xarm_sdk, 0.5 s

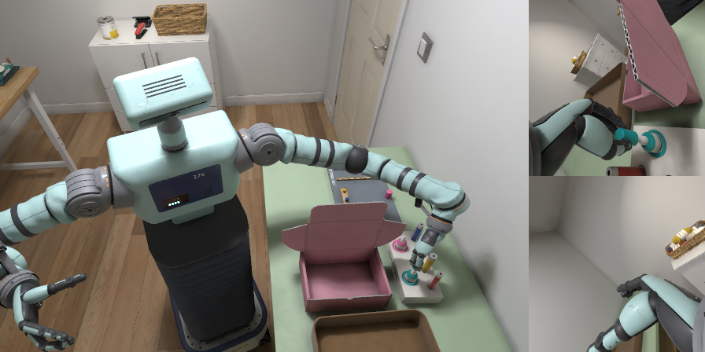R 413 -243 1269, 29 95 10, 96 -29 -2, 81, tips 13 -10 103, 18 89 104, 3 90 105. L 458 541 934, 17 5 -98, -41 91 -2, 13, tips 13 -25 104, 20 -51 105, 5 -51 105. Base. Camera 751 -40 1804, -65 26 -72, 39 92 -2
right.set_servo_cartesian([413.4, -243.2, 1268.5, -12.5, -84.2, -94.5])
right.set_gripper_position(850)
right.move_thumb(12.6, -10.3, 103.3)
right.move_index(17.8, 89.0, 104.3)
right.move_middle(3.4, 89.6, 105.3)
left.set_servo_cartesian([458.5, 541.2, 933.8, -178.6, 10.1, -155.5])
left.set_gripper_position(140)
left.move_thumb(13.4, -25.1, 104.5)
left.move_index(20.2, -51.0, 105.2)
left.move_middle(4.7, -50.9, 105.1)
base.move(0.0, 0.0, 0.0)

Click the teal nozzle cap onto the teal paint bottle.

right.set_servo_cartesian([413.6, -243.0, 1268.6, -12.3, -84.2, -94.8])
left.set_servo_cartesian([458.3, 540.8, 905.7, -178.6, 10.1, -155.5])
left.set_gripper_position(0)
left.move_thumb(16.1, -51.1, 93.4)
left.move_index(18.0, -37.3, 99.2)
left.move_middle(4.4, -38.4, 99.2)
